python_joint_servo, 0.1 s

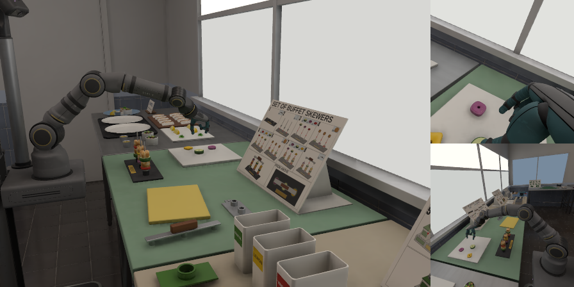R joints 16 38 8 69 32 41 -19, 655 -9 109, 2 42 -91, 100 -5 0, 29, tips 13 11 105, 13 68 106, 6 37 62. Torso joints 487. Base. Camera 193 -1538 473, 32 91 -25, 94 -33 -1
arm.servo_j([0.279, 0.666, 0.134, 1.211, 0.563, 0.716, -0.333])
arm.gripper.move(0.029)
arm.move_thumb(0.013, 0.011, 0.105)
arm.move_index(0.013, 0.068, 0.106)
arm.move_middle(0.006, 0.037, 0.062)
torso.move(0.487)
base.move(0.000, 0.000, 0.000)

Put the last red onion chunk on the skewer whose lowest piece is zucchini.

arm.servo_j([0.185, 0.864, 0.088, 0.967, 0.514, 0.717, -0.224])
arm.move_index(0.013, 0.067, 0.106)
